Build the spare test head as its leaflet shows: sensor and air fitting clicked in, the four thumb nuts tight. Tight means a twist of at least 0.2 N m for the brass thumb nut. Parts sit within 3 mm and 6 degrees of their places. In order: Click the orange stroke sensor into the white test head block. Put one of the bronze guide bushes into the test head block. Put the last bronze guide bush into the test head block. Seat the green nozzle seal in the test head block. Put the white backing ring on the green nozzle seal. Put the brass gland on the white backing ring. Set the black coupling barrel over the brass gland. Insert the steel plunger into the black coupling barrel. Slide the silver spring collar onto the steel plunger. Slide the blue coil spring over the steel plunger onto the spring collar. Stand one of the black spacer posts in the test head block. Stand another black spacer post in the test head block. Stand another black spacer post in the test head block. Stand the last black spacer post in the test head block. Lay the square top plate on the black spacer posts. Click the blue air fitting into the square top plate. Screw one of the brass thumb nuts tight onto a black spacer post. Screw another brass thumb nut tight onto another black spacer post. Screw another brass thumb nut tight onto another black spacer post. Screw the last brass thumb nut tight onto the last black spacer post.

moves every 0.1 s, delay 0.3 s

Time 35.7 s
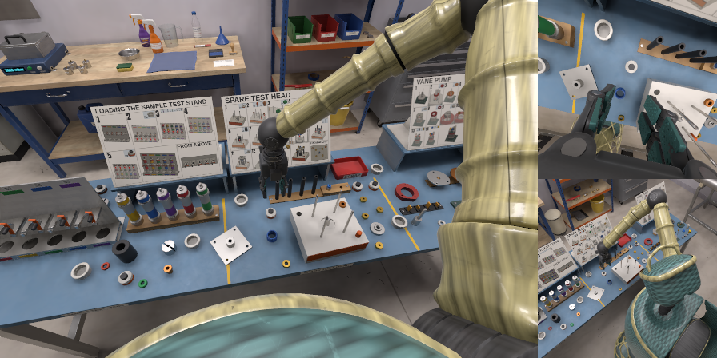C548 R496663384501600499599500516049e579523369 E484548

R454516480500496501500e453511509
R455516479500497501500e454514508
R455517478500497500500e453515506
R455517477500496500500e451513503
R455517477500496501500e452514501
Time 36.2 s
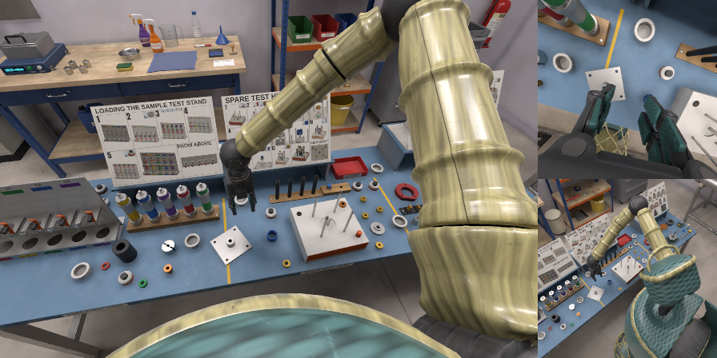C548 R471672374500600500597500523049e552530375 E484548

R456516476500496501500e455516500
R457517475500496501500e456517498
R458517473500497501500e456517496
R458517473501497501500e456518494
R458516473501496500500e457520493
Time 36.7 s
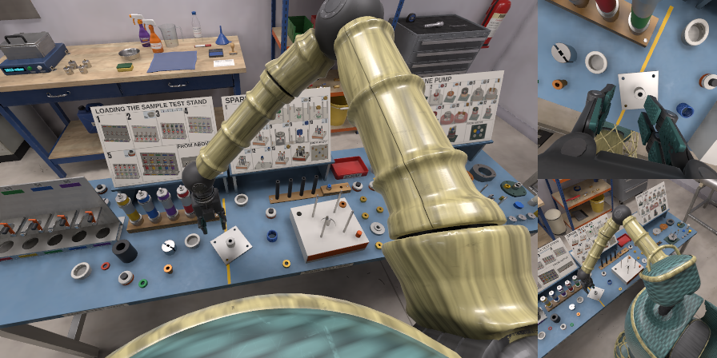C548 R446682361501600499595500530049e526538375 E484548

R458516473500496500500
R459517473500497501500
R459517474500497501500e461520488
R466515478500497501500e469521490
R475514484500497501500e478515492
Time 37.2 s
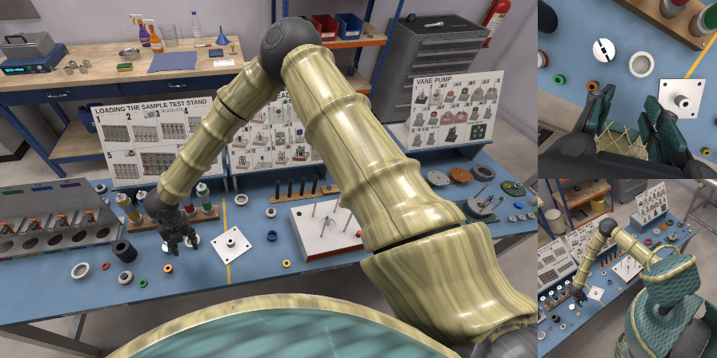C548 R423691346501600500593499536049e501549370 E484548

R487511492e486512495
R496509497
R500506500
R501504500
hold
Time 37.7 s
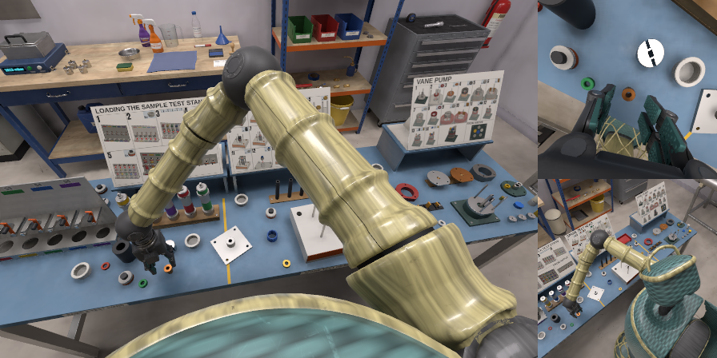C548 R409699337500600500592500540049e490557366 E484548

hold
hold
hold
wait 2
R501500500
hold
